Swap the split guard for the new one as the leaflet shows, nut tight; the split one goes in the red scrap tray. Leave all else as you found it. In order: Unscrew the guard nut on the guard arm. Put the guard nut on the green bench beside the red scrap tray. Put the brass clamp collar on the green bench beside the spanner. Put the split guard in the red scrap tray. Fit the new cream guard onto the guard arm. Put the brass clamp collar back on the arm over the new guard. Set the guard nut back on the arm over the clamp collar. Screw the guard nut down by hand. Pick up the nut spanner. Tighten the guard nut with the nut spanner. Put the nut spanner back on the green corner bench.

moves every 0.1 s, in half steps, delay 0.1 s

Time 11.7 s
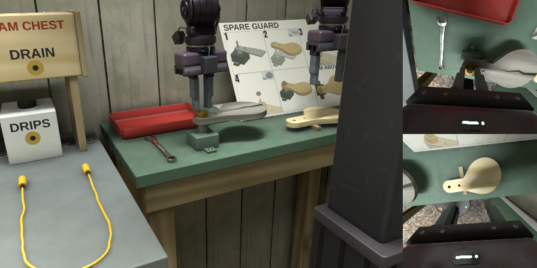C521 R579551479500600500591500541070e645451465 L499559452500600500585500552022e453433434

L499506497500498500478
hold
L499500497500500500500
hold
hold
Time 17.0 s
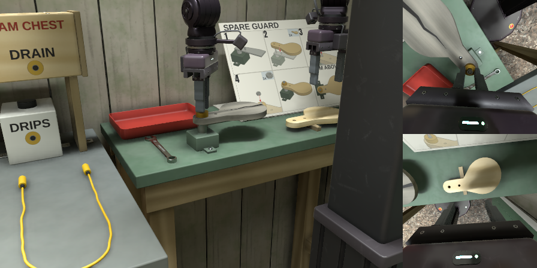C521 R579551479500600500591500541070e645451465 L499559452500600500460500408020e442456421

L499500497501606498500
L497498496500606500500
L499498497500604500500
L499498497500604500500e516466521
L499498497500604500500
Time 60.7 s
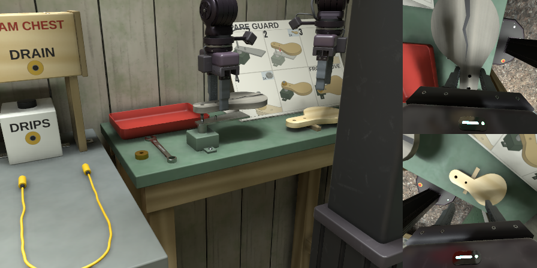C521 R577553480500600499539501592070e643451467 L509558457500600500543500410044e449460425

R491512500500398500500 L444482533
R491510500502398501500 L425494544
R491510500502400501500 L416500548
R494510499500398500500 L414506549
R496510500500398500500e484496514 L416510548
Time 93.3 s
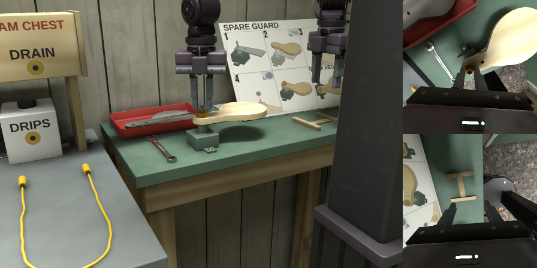C521 R580553482500600500542500409064e640440473 L499559452500600500600500490020e441466415

hold
hold
hold
hold
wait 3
L499500497501544498500
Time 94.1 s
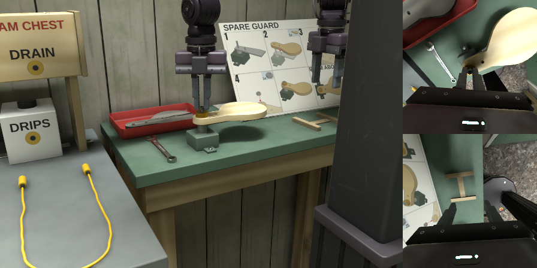C521 R579553482500600500542500409064e640440473 L499559452500600499600500490012e441466415

L499500497501590498500
L499500497500604500500e501470521
L499500497500604500500
L499500497500604500500
L499500497500604500500
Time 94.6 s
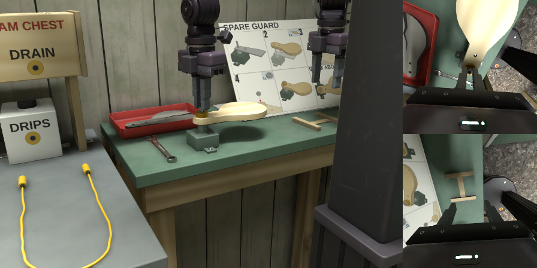C521 R580553482500600500542500409064e640440473 L499559452500600500559500419012e441460418

L499500497500606500500e506470521
L499500497500606500500
L499500497500604500500
L499500497501604498500e509470518
L499500497501604498500
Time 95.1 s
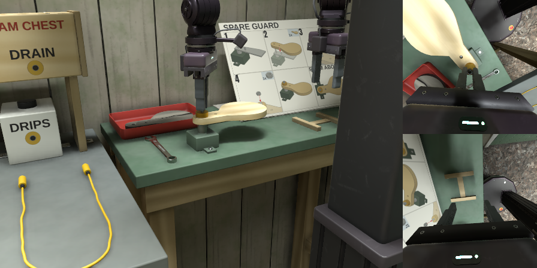C521 R580553482500600500542500409064e640440473 L499559452500600499463499407012e442453423

L499500497502604501500
L499500497502606501500
L499500497500606500500e518464522
L499500497500604500500
L499500497500604500500e507488508
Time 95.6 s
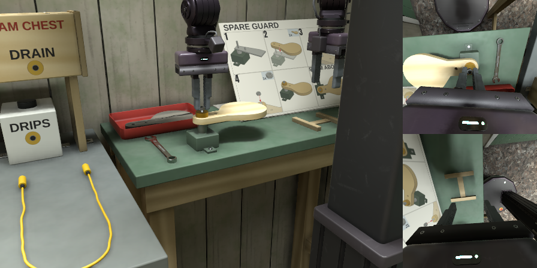C521 R579553482500600500542500409064e640440473 L499559452500600500402500482012e445444428

L499500497500604500500e497508496
L499500497500604500500e499504497
L499500497500604500500e502500501
L499500497500604500500e502500501
L499500497498606499500e500502500
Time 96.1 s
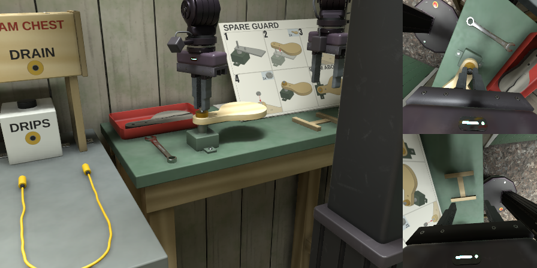C521 R579553482500600500542500409064e640440473 L499559452500600500431500573012e446442429

L499500497498606499500e500502500
L499500497500604500500e500502500
L499500497500604500500e504498502
L501500498500606500500
L499500497500598500510
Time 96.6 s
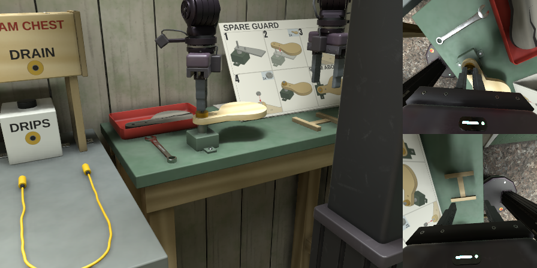C521 R579553482500600500542500409064e640440473 L499559452500600500535500594012e447441430

L499500497500560500508
L499500497500520500500
hold
hold
L499498497
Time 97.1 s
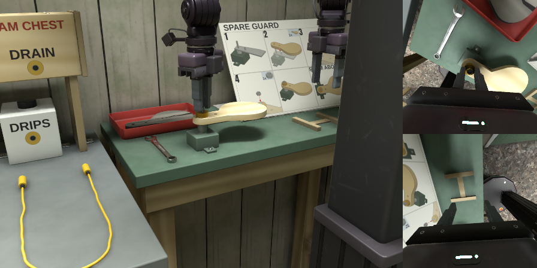C521 R580553482500600500542500409064e640440473 L499559452500600500559500581020e449438432

L499498497500492500500
L499498497500456500500
L499500497500416500500
L499500497501398498500
L499498497500394500500
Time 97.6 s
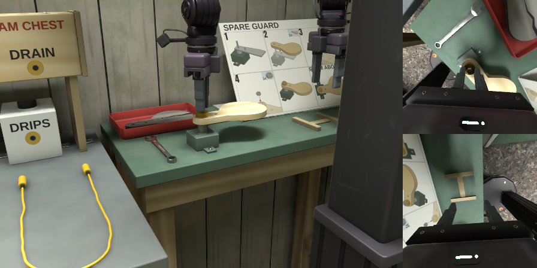C521 R580553482500600500542500409064e640440473 L499559452500600500519500598020e447441430

L499498497500396500500
L499500497502396501500
L499500497502394501500
L499500497500394500500
L499500497500396500500
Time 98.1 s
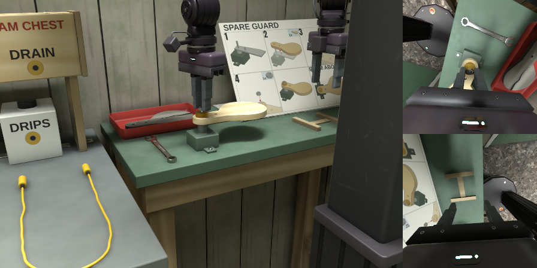C521 R580553482500600500542500409064e640440473 L499559452500600500420500560020e442453423

L499500497500396500500
L499498497500396500500e497524488
L499498497502396501500
L499498497502396501500
L499500497500396500500
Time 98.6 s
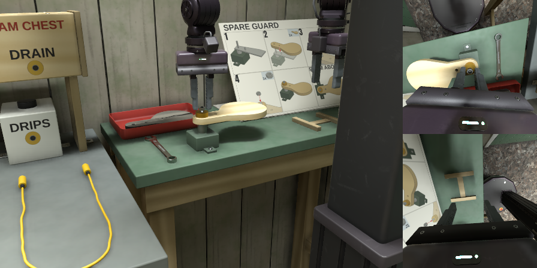C521 R580553482500600500542500409064e640440473 L499559452500600500403500475020e441459419

L499500497500394500500
L499500497500394500500
L499500497500396500500
L499500497500396500500e504512493
L499498497500396500500e501498503
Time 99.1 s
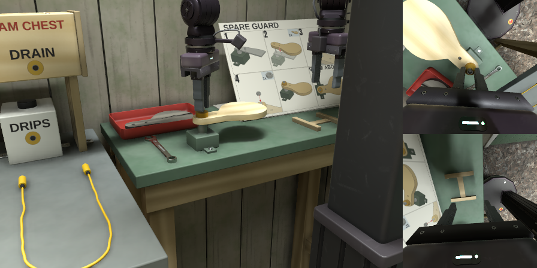C521 R579553482500600500542500409064e640440473 L499559452500600500470500405020e441466414

L501498498502394501500e501498503
L502500496500396500500e503498504
L500500496500396500500e502500501
L499498497500394500500e501498503
L499498497500396500500e501500503
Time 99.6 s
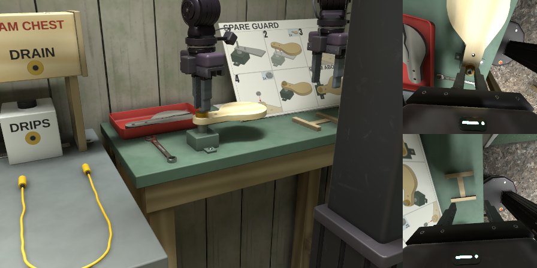C521 R580553482500600500542500409064e640440473 L499559452500600500564500423020e441466414

L499498497500396500500e501498503
L499500497500402500500
L499500497500440500500
L497500496500478500500
hold
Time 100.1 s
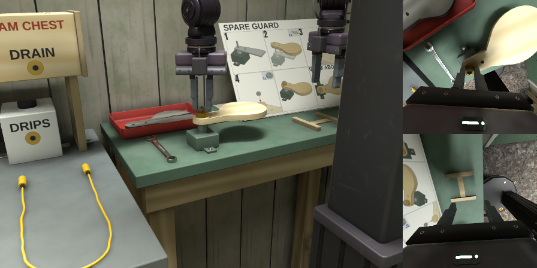C521 R580553482500600500542500409064e640440473 L499559452500600500600500490020e441468413

L499498497500500500480
hold
hold
hold
hold
hold
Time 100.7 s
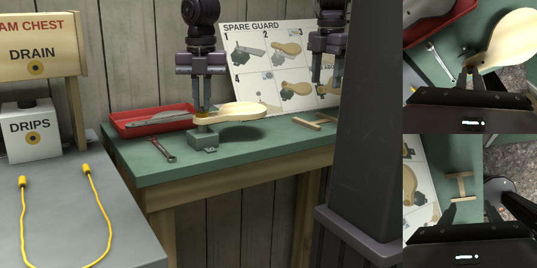C521 R579553482500600500542500409064e640440473 L499559452500600500600500490012e441468413

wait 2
L499500497500546500500e499484511
L499500497500590500500
L499500497500604500500
L499500497500604500500
L499500497500604500500e502472519
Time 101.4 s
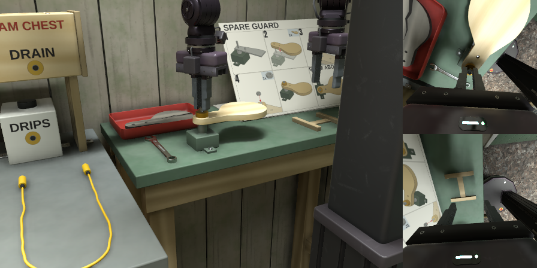C521 R580553482500600500542500409064e640440473 L499559452500600500574500433012e441464416

L499500497500604500500
L499500497500606500500
L499500497500606500500e504470520
L499500497501604498500
L499500497500604500500
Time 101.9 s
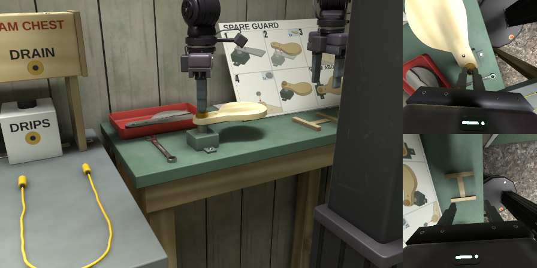C521 R580553482500600500542500409064e640440473 L499559452500600500473500404012e441455422

L499500497500604500500
L499500497500604500500e512466521
L499500497500604500500
L498500499500606500500
L498500499500606500500
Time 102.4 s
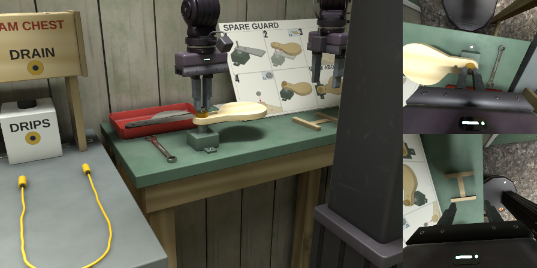C521 R580553482500600500542500409064e640440473 L499559452500600500408500462012e444448426

L498500499500604500500
L498500499501604498500e509484509
L501500498501604498500e501494503
L501500498500604500500e502502501
L501500498500606500500e500502500
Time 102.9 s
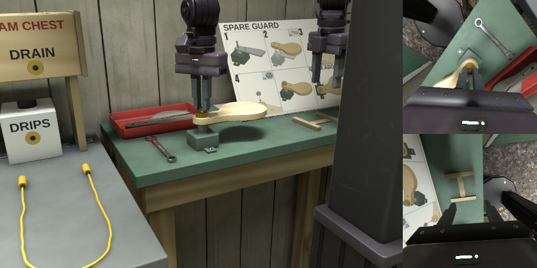C521 R579553482500600500542500409064e640440473 L499559452500600500418500558012e446442429

L501500498500606500500e500502500
L501500498500604500500e502498501
L501500498500604500500e500502500
L501500498500606500500e497506496
L501500498499606497500e500500500
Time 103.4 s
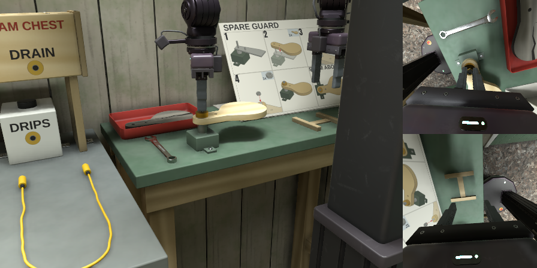C521 R580553482500600500542500409064e640440473 L499559452499600500505500600012e447442429

L501500498498596499510
L499500497500560500508
hold
hold
L499498497500492500500
